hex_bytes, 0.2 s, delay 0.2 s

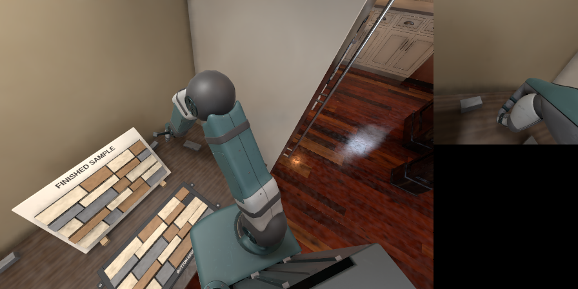R -262 664 538, -36 93 -8, -20 0 98, 0, tips 15 40 124, 18 52 125, 6 44 68. Base. Camera 1573, 0 80 60, 100 0 0

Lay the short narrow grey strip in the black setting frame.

80E819808800800800FFA800800800800800800800800800800800800
